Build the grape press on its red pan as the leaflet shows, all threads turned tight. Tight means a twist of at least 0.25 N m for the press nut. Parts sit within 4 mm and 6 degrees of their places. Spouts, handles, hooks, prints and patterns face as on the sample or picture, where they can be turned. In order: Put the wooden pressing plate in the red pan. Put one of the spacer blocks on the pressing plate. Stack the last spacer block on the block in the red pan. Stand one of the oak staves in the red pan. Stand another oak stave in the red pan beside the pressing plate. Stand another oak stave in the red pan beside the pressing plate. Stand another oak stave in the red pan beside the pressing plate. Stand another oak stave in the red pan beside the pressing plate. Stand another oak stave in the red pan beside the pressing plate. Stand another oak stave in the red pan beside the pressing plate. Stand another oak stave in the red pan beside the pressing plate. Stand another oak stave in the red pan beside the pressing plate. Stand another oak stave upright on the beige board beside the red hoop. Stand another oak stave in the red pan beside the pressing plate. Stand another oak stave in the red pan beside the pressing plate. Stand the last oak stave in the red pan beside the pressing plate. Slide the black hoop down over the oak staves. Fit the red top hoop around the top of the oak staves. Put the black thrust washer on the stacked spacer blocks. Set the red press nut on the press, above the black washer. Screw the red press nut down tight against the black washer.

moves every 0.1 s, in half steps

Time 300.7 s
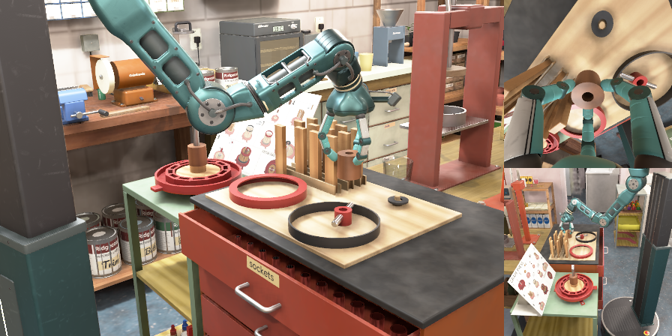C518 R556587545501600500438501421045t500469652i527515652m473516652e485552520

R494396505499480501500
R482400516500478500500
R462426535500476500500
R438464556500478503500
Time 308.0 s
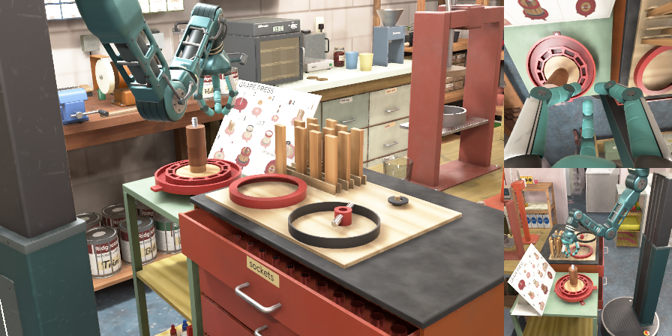C518 R485575614505600494499494400024t500479652i517510652m483510651e457555552

R582486439492526491500t500499501i501500501m499500501
R579486439492524491500t500502499i497498499m503499499
R581486437492524491500t500497502i505503503m495503503
R582486439493526490500
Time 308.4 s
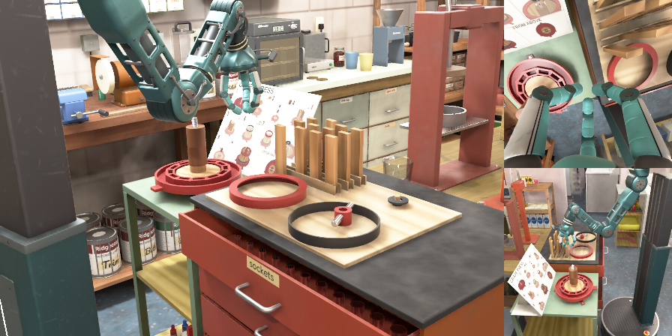C518 R500572602508599488482489402017t500481651i514508650m486508650e464554549

R582488439493526490500
R578496440493526490500
R569506448495526488500
R545520467496520490500
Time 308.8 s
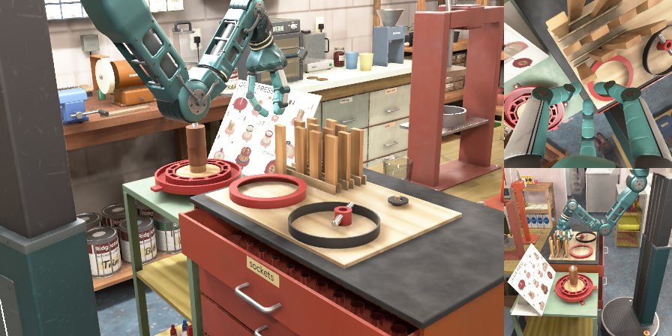C518 R519571587513597481460487409024t500479652i518510652m482510652e469554545

R519528485496514493500
R504520496
R500508500
hold
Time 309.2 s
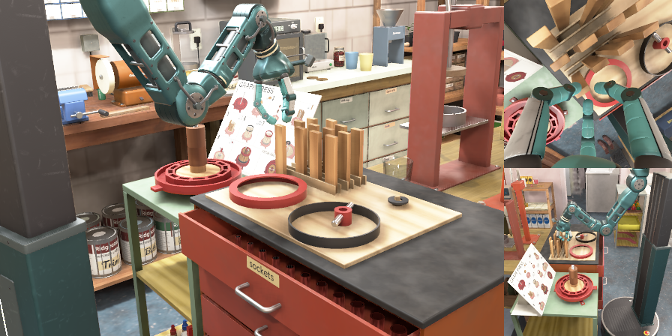C518 R522574585514597478454487412025t500479652i518510652m482510652e468555544

hold
R500514500
R499528501
R499534501
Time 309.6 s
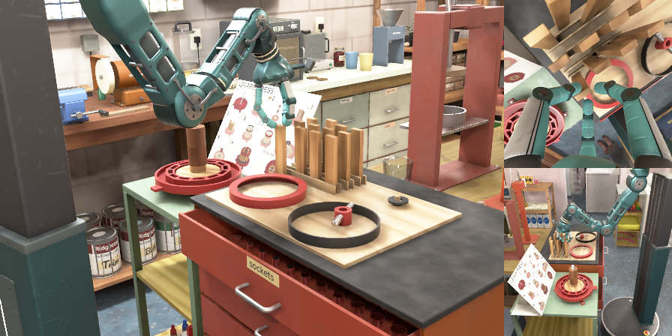C518 R522578585514597478454487412025t500479652i518510652m482510652e467556543

R500532500
R500520500
hold
hold
